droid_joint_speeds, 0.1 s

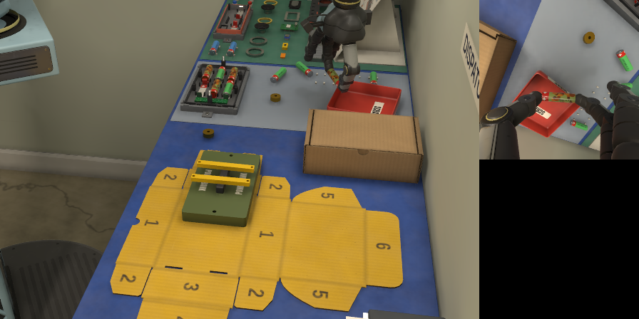R joints 45 58 46 87 -41 53 -72, 787 -191 915, 1 10 -100, 12 99 10, 59, tips 0 -44 176, 30 96 176, 0 39 178, -30 94 177. Torso joints 552. Base. Camera 18 -1348 1610, 34 75 -57, 91 -41 0

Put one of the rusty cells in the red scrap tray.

[-0.05, 0.34, 0.22, -0.59, -0.18, 0.53, -1.52, 0.71, 0.000, 0.000, 0.000, 0.000, 0.000, 0.000, 0.000, 0.000, 0.000, 0.000, 0.000, 0.000, 0.000, 0.000, 0.000, 0.00]
